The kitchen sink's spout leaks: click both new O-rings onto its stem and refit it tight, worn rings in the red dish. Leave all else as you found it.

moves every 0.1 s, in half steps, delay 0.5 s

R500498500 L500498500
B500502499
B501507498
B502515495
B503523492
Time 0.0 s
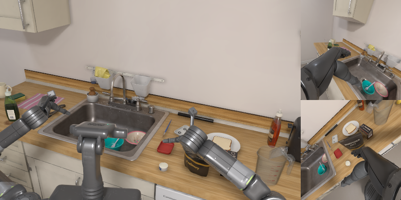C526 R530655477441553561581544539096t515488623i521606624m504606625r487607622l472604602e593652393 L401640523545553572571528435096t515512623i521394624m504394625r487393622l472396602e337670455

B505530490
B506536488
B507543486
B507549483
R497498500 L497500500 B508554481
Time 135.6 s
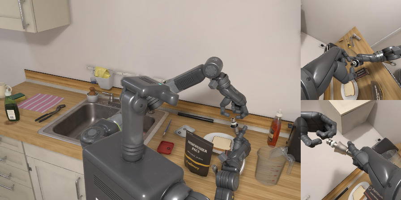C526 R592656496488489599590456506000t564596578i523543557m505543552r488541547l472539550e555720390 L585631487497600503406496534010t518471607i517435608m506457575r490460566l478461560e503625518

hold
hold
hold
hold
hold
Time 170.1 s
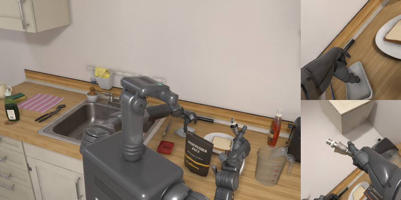C526 R592656497488490599589456507000t564596578i523543557m505542552r488541547l472539550e555720390 L564706591516598516431522431050t515498625i515409625m506456574r490459566l479461560e468666533

L497478497
L500480497
hold
hold
hold
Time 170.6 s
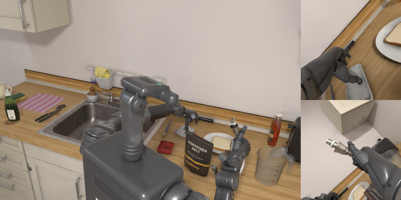C526 R592656497488490599589456507000t564596578i523543557m505542552r488541547l472539550e555720390 L565705592516598516431522431050t515498625i515409625m506456574r490459566l479461560e470665533

hold
L499498504
L497498514
L494498525
L491500534
L493500532
L496500521
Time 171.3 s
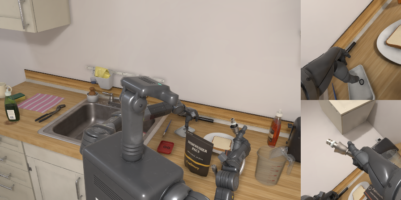C526 R592656497488490599589456507000t564596578i523543557m505542552r488541547l472539550e555720390 L565702592516598516431522431050t515498625i515409625m506456574r490459566l479461560e470664533

L497498508
L499496501
hold
hold
L499502499
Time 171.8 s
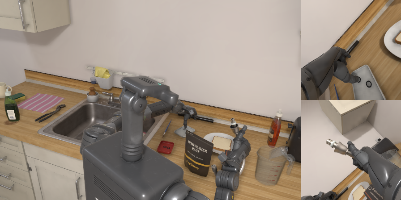C526 R592656497488490599589456507000t564596578i523543557m505542552r488541547l472539550e555720390 L564703599516598515431522431050t515498625i515409625m506456574r490459566l479461560e473663533

L497508500e504498501
L499512499e503498500
L499510499
L500508497
L499504496
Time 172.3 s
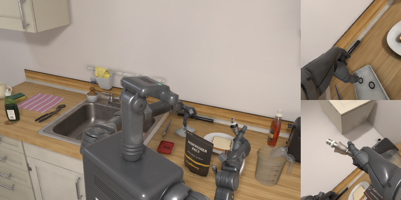C526 R592656496488490599589456507000t564596578i523543557m505542552r488541547l472539550e555720390 L564703600516598516431522431050t515498625i515409625m506456574r490459566l479461560e473663533

L496500493
L492498489
L489498486
L490498484
L493498484
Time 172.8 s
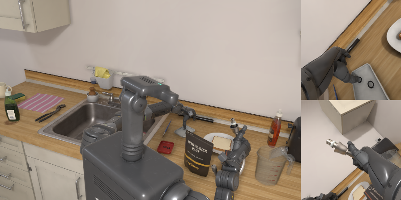C526 R592656497488490599589456507000t564596578i523543557m505542552r488541547l472539550e555720389 L563706601516598516431522431050t515498625i515409625m506456574r490459566l479461560e474663533

L492498486
L492498486
L492498486
L494496491
L499494496
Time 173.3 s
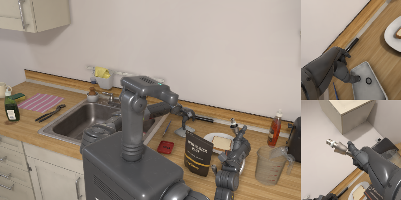C526 R592656497488490599589456507000t564596578i523543557m505542552r488541547l472539550e555720390 L562706599516597516431522431050t515498625i515409625m506456574r490459566l479461560e470664533

L501488499
L501482499
L501478499
L500478497
L500484497
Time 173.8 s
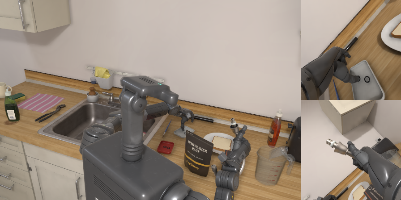C526 R592656497488490599589456507000t564596578i523543557m505542552r488541547l472539550e555720390 L560706596516598516431522431050t515498625i515409625m506456574r490459566l479461560e466665534

hold
hold
L499498496499500501500t500499500i500504497
L496500493t500495496i500510488
L490502490496500504500t500490489i501512483
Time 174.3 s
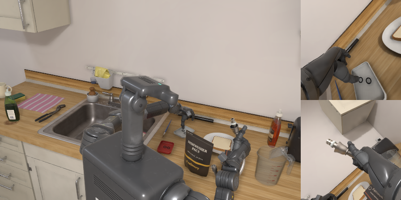C526 R592656497488490599589456507000t564596578i523543557m505542552r488541547l472539550e555720390 L560703596516598516431522431050t515498625i515409625m506456574r490459566l479461560e466663534

L486504489494500508500t500489483i501510487
L486504486493500510500t501491486i502509494
L486506486493500507500t501490492i501509499
L486506486493500507500t501490498i501511500
L485506487491500508500t501489499i500505500
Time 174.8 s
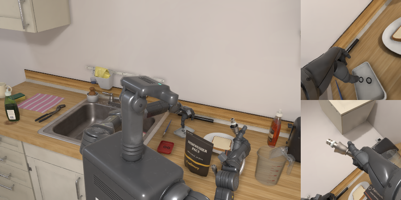C526 R592656497488490599589456507000t564596578i523543557m505542552r488541547l472539550e555720390 L560702595515598515431521431045t515496624i515415621m506456574r490459566l479461560e466663534

L486506486491500508500t501492500i501505500
L486506486491500508500t501495500
L489508489493500507500t500504499i501505498m500500499
L492508491496500504500t500494496i502512494m500500497r500500498l500500498
L494510494t500499500i500499500m500500501r500500501l501500500
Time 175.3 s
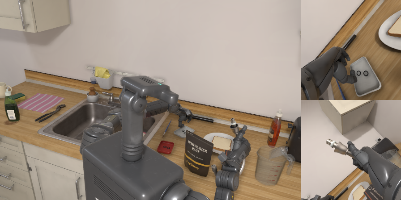C526 R592656497488490599589456507000t564596578i523543557m505542552r488541547l472539550e555720390 L556704593509599509430513430022t516480607i517430608m506456574r490459566l479461560e465663534

L497510497t500498501m500500501
L500510497l500500501
L501510496i499498501
L500510497
L500510497
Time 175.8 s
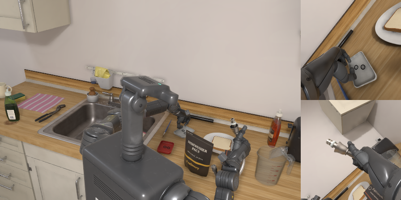C526 R592656497488490599589456507000t564596578i523543557m505542552r488541547l472539550e555720390 L553707590502600502429503429008t517472605i519441606m506456573r490459565l479461559e465662535

L500506497
L500504497
hold
hold
hold
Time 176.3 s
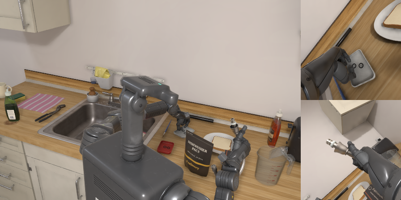C526 R592656497488490599589456507000t564596578i523543557m505542552r488541547l472539550e555720390 L552711590502600502429503429008t517470606i518437608m506456574r490459566l479461560e465664534

hold
hold
L499496496
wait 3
L499498493
L499500490
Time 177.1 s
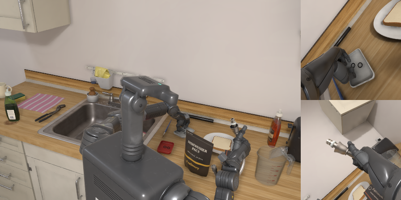C526 R592656497488490599589456507000t564596578i523543557m505542552r488541547l472539550e555720390 L552712590502600502429503430008t517470606i518437608m506456574r490459566l479461560e465665534

L499502493
L501502496
L500502497
L500502497
hold
L500498497
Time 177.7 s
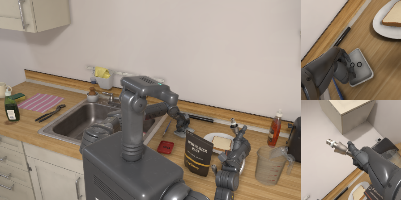C526 R592656497488490599589456507000t564596578i523543557m505542552r488541547l472539550e555720390 L552713589502600502429503430008t517470606i518437608m506456574r490459566l479461560e464665534

hold
hold
Lt500495500i500505500
Lt500499500i500501500m500500499r500500499l500500499
Li500501500r500500498
Lt501500500m500500498l501500498
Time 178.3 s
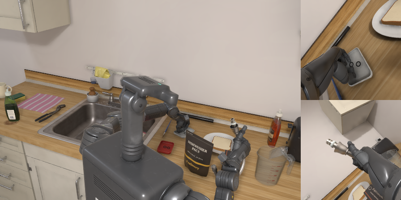C526 R592656497488490599589456507000t564596578i523543557m505542552r488541547l472539550e555720390 L552714588502600502429503430008t517469606i518437608m506456574r490459566l479461560e464665534

Lr500500498
hold
Li500501500
hold
hold
Lt499499500m500500499
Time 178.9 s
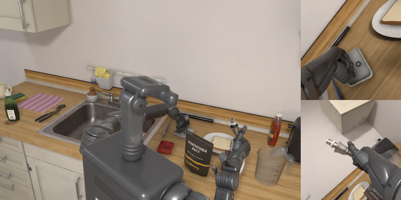C526 R592656497488490599589456507000t564596578i523543557m505542552r488541547l472539550e555720390 L552714588502600502429503430005t518467606i518439608m506456572r490459565l479461558e464665534

Lr500500499l500500499
Lt500499500i500501500
hold
Lm500500499
hold
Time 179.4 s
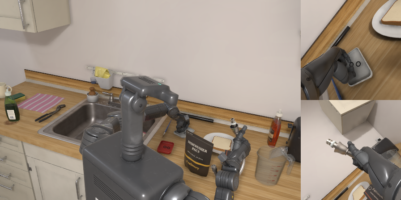C526 R592656497488490599589456507000t564596578i523543557m505542552r488541547l472539550e555720390 L552714588502600502429503430004t518467606i518439608m506457572r490459564l479461558e464665534

hold
Lt500498499i500502499
Lr500499499
Ll500499499
Lm500500499
hold
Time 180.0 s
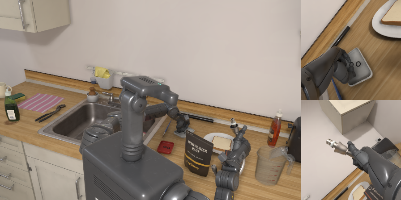C526 R592656497488490599589456507000t564596578i523543557m505542552r488541547l472539550e555720390 L552714588502600502429503430004t518467606i518439608m506456570r490460563l479461557e464665534

hold
Lt500499500i500501500
Lr499500499
Lm500500499l500500499
Lt500499500i500502500
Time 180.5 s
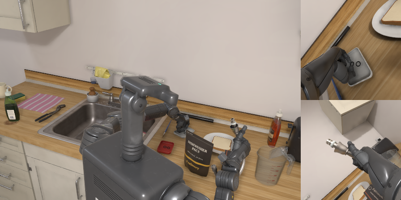C526 R592656497488490599589456507000t564596578i523543557m505542552r488541547l472539550e555720390 L552714588502600502429503430002t518466605i518440607m507457570r490459562l479460556e464665534

hold
Lt500498500
hold
hold
hold
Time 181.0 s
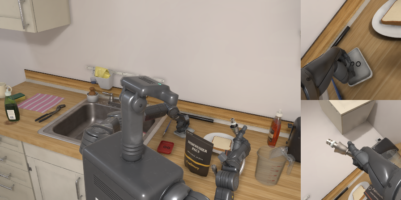C526 R592656497488490599589456507000t564596578i523543557m505542552r488541547l472539550e555720390 L552714588502600502429503430001t518465606i518441607m507457569r490459561l479460555e464666534

Lt500501500i500499500
Lt500502500
Lt500503500i500498500
Lt500504500i500497500
hold
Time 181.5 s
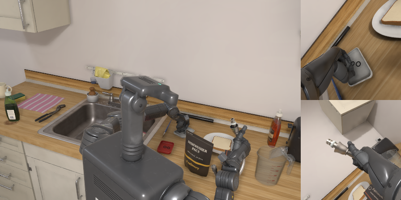C526 R592656497488490599589456507000t564596578i523543557m505542552r488541547l472539550e555720390 L552714588502600502429503430000t518464606i518442607m507457568r490459561l478460555e464665534

hold
hold
hold
hold
hold
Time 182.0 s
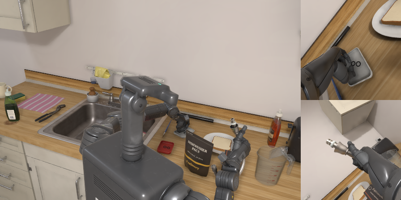C526 R592656497488490599589456507000t564596578i523543557m505542552r488541547l472539550e555720390 L552714588502600502429503430003t518466606i518440607m507457568r490459561l478460555e464665534

hold
L500496497
L500494497
hold
L500494497i499498500m500500502r500500502l500500502
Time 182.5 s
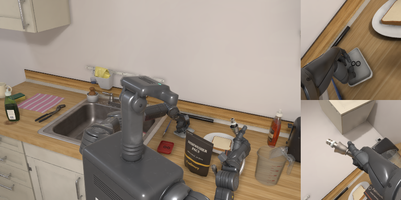C526 R592656497488490599589456507000t564596578i523543557m505542552r488541547l472539550e555720390 L552714588502600502429503430005t518468606i518439607m507457568r490459561l478460555e464665534

Lm500500504
Lt500501501m500500505r500500502
Lr500500502l500500502
L500494497r500500502
L501492496m500500501r500500502
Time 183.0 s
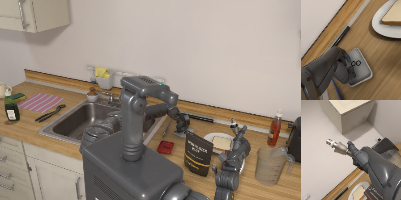C526 R592656497488490599589456507000t564596578i523543557m505542552r488541547l472539550e555720390 L552714588502600502429503430005t518468606i518439607m507457568r490459561l478460555e464665534

L504490493l501501501
L507492490r500501501
L510494490
L507498493
L503502494
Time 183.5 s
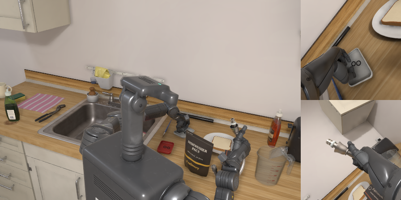C526 R592656497488490599589456507000t564596578i523543557m505542552r488541547l472539550e555720390 L552713588502600502429503429007t518469606i518437607m507457573r490459564l478460558e464665534

L501504496
hold
hold
hold
hold
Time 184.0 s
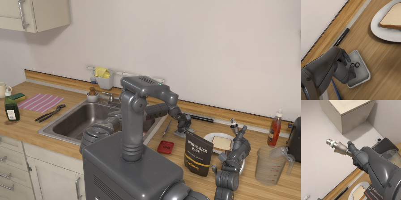C526 R592656497488490599589456507000t564596578i523543557m505542552r488541547l472539550e555720390 L554712587502600502429503430007t518469607i518437607m507457574r490460566l479461559e465665534

L499498496
L499498493
hold
L499500496
hold
hold
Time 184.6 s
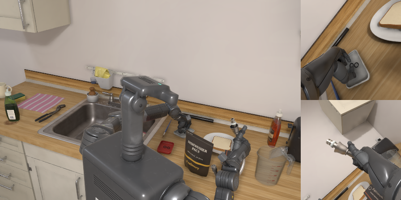C526 R592656497488490599589456507000t564596578i523543557m505542552r488541547l472539550e555720390 L554713587502600502429503430007t518469607i518437607m507457574r490460566l479461559e465665534

hold
hold
hold
Lt500496500i501505500
L500498500t500499500i500501500r500500499
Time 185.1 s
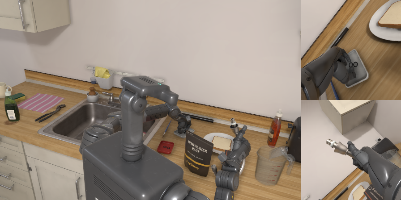C526 R592656496488490599589456507000t564596578i523543557m505542552r488541547l472539550e555720390 L554714586502600502429503430007t518469606i518437607m507457574r490460566l479461559e465666534

Lt500499500m500500499l500500499
Lt500499500i500500499m500500498r500500498
Li500501500l500500498
Lm500500498
Ll501500499
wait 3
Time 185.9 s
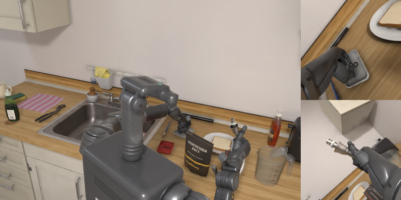C526 R592656497488490599589456507000t564596578i523543557m505542552r488541547l472539550e555720390 L554714587502600502429503429004t518466606i518438607m507457572r490460564l478461558e465666534

Lr500499499
hold
hold
hold
hold
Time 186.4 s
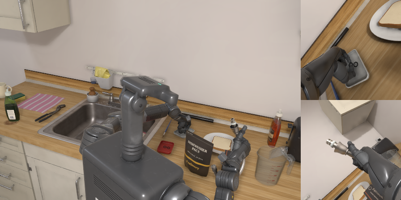C526 R592656497488490599589456507000t564596578i523543557m505542552r488541547l472539550e555720390 L554714587502600502429503430003t518466606i518439608m507457571r490460564l479461557e465666534

L500496497
L500494497e504492504
L500492497
L499488499
L497488497i500501500
L500486497
L500486497t500499499
L500486497
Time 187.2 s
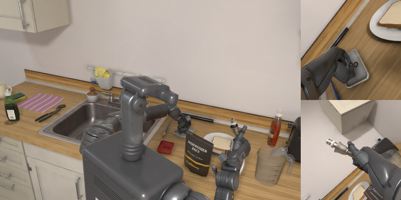C526 R592656497488490599589456507000t564596578i523543557m505542552r488541547l472539550e555720390 L554714586502600502429503430003t518466606i518439608m507457571r490459563l479461557e465665534

hold
hold
Li500501499
hold
L500496497
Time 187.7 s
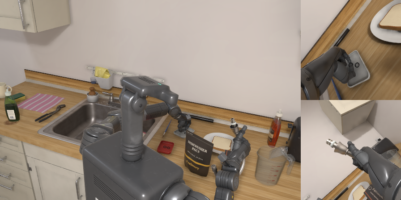C526 R592656497488490599589456507000t564596578i523543557m505542552r488541547l472539550e555720390 L554711587502600502429503430003t518466606i518439608m507457571r490459563l479461557e465664534

L500490497
L500482497
L500470497
L501458496
L503442489500504500500
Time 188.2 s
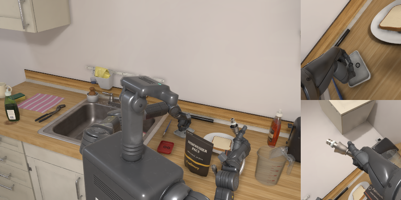C526 R592656497488490599589456507000t564596578i523543557m505542552r488541547l472539550e555720390 L554710587502600502429503429003t518466606i518439607m507457571r490459563l479461557e464664534

L504428482501508499500
L506412472501512496500
L508404462501516493500
L512398452500520492500e487464507
L513400445503522492500e490464507
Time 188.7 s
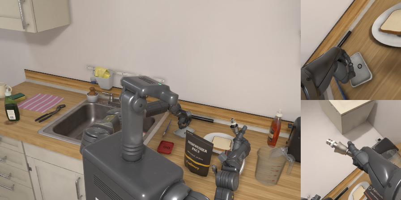C526 R592656497488490599589456507000t564596578i523543557m505542552r488541547l472539550e555720390 L554705587502600502429503430003t518466606i518439607m507457571r490459563l479461557e464662535

L515404438503522492500e490470504
L516410431502522490500
L518412427502524490500
L518416427503524492500
L519416425503524492500
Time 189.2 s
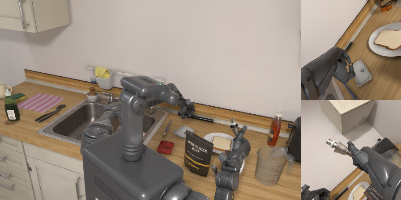C526 R592656497488490599589456507000t564596578i523543557m505542552r488541547l472539550e555720390 L556683579507600503421507439003t518466606i518439607m507457571r490459563l479461557e462654537

L521414424502524490500
L518416424502524490500
L518416424502524490500
L519422422502524490500e524468496
L521430418502524490500e526472495
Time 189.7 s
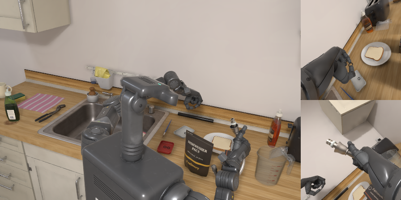C526 R592656497488490599589456507000t564596578i523543557m505542552r488541547l472539550e555720390 L561660562516599503411516456003t518466606i518439607m507457571r490459563l479461557e461648537

L521444410503526489500e526484495
L524458404503528489500t500500501e526492495
L525470397502530487500
L527478393502532487500
L528482391503532486500t500499499
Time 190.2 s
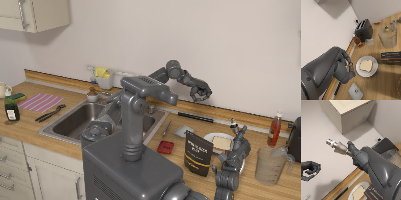C526 R592656496488490599589456507000t564596578i523543557m505542552r488541547l472539550e555720390 L566639543525597501406524477003t518466606i518439607m507457571r490459563l479461557e466641537

L528484391504530487500
L527484396504530487500
L524486401502528487500
L521492418502524490500
L518500438501518493500
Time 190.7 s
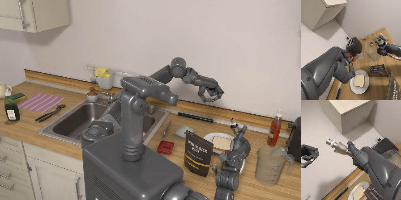C526 R592656497488490599589456506000t564596578i523543557m505542552r488541547l472539550e555720390 L573629517535594495406535502003t518466607i518440607m507457571r490459563l479461557e473639535

L515508461
L510514482500504497500
L506516494e500506500
L504514496
L501508496
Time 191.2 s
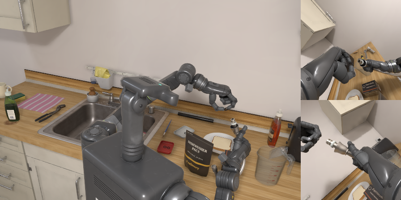C526 R592656496488489599590456506000t564596578i523543557m505542552r488541547l472539550e555720390 L581625492542590488414544526002t518466606i518439607m507457571r490459563l479461557e484640532

L500506497
L500502497
hold
hold
hold
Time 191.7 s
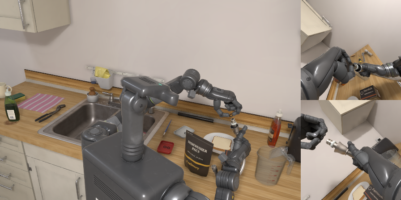C526 R592656496488489599590456506000t564596578i523543557m505542552r488541547l472539550e555720390 L584629486544589487417546531002t518466606i518439607m507457571r490459563l479461557e487642530

hold
L497498500
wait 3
L499500499496502504500
L500502500491506506500
L501504499487508507500
L503506500484508510500
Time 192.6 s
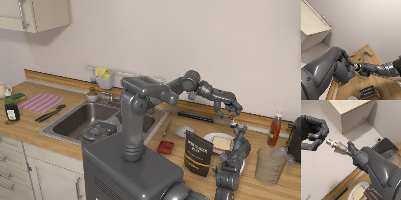C526 R592656496488489599590456506000t564596578i523543557m505542552r488541547l472539550e555720390 L584630486544589487417546531002t518466606i518439607m507457571r490459563l479461557e487643530

L501504499486508508500
L501502499490506507500
L499500499
hold
L497498497500500500500
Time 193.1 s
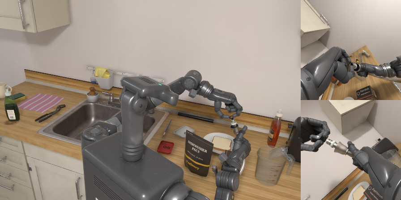C526 R593656496488490599590456507000t564596578i523543557m505542552r488541547l472539550e555720390 L584631486539589479416544531002t518466606i518439607m507457571r490459563l479461557e488644530

hold
hold
hold
L500500497
hold
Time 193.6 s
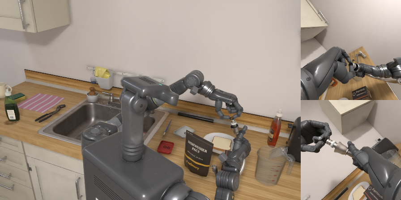C526 R593656496488489599590456506000t564596578i523543557m505542552r488541547l472539550e555720390 L585632486534590472415543531002t518466606i518439607m507457571r490459563l479461557e489645529

hold
hold
L499498499
hold
hold
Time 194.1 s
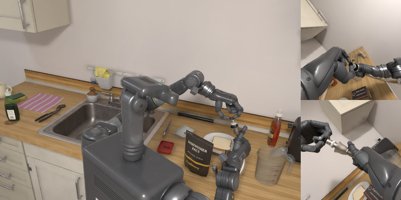C526 R592656496488489599590456506000t564596578i523543557m505542552r488541547l472539550e555720390 L585632486534590472415542531003t517466606i518439607m507457571r490459563l479461557e490646529

L500498497
L501500496
hold
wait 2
Lt500499500
Lt500501500i500501500
